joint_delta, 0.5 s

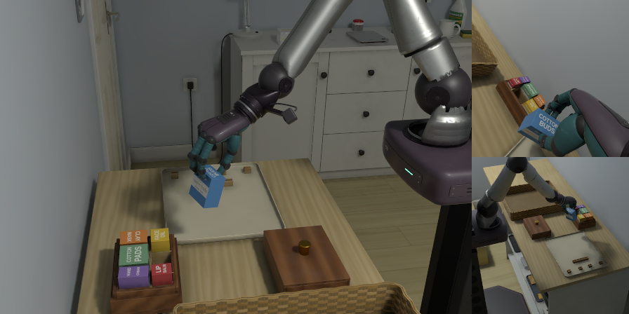R joints 39 33 38 118 -30 -13 -9, 571 20 193, 28 2 -96, 88 40 26, 32, tips 15 22 124, 23 69 125, 6 70 125, -10 42 56, -22 41 51. Torso joints 724. Base. Camera 681 1018 725, -15 -88 -45, -99 16 0

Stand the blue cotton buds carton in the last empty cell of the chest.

R021519113342952562437486t501513497i499492498m500495498r500500500l500500500 B500500500
